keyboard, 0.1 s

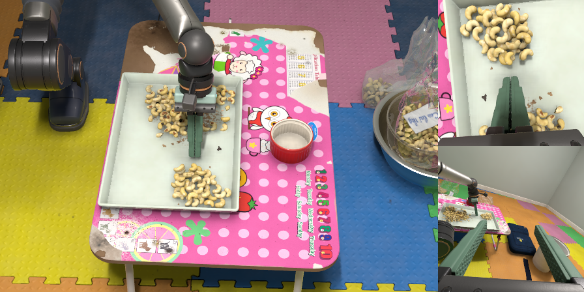R -618 832 1056, 90 11 -43, -39 -28 -88, 80. L -40 1139 988, -2 95 -32, -100 -1 4, 1. Camera 1440, 1 75 66, 100 -1 0

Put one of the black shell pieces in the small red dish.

L> d3 r8 z4
